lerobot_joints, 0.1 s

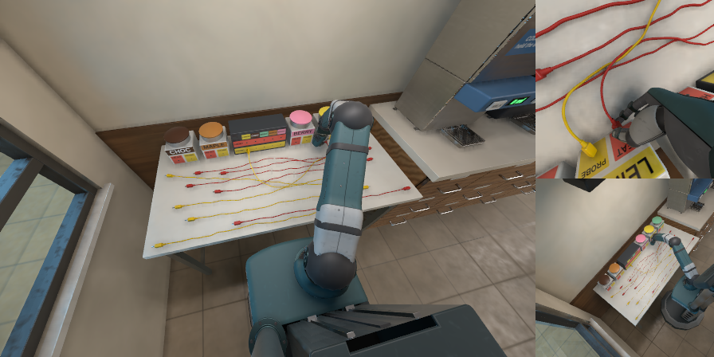R joints 24 53 80 20 -131, 681 -312 34, 47 -70 -53, 7 63 -77, 0, tips 18 37 124, 23 59 126, 7 45 62. Torso joints 612. Base. Head -12 55. Camera 10 158 733, 56 -12 -82, -21 -98 0
{"j1.pos": 23.7, "j2.pos": 52.6, "j3.pos": 80.1, "j4.pos": 20.3, "j5.pos": -131.1, "grip.pos": 0, "thumb_x.pos": 17.7, "thumb_y.pos": 36.5, "thumb_z.pos": 124.2, "index_x.pos": 23.1, "index_y.pos": 58.7, "index_z.pos": 126.3, "middle_x.pos": 6.5, "middle_y.pos": 45.1, "middle_z.pos": 62.2, "t1.pos": 611.7, "forward.pos": 0.0, "left.pos": 0.0, "turn_left.pos": 0.0, "pan.pos": -12.1, "tilt.pos": 54.9}

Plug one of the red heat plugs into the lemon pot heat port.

{"j1.pos": 23.7, "j2.pos": 52.8, "j3.pos": 79.9, "j4.pos": 20.3, "j5.pos": -131.1, "grip.pos": 0, "thumb_x.pos": 19.0, "thumb_y.pos": 62.6, "thumb_z.pos": 113.1, "index_x.pos": 21.0, "index_y.pos": 32.4, "index_z.pos": 113.3, "middle_x.pos": 6.5, "middle_y.pos": 45.0, "middle_z.pos": 62.5, "t1.pos": 611.7, "forward.pos": 0.2, "left.pos": 0.0, "turn_left.pos": 0.0, "pan.pos": -11.9, "tilt.pos": 54.9}
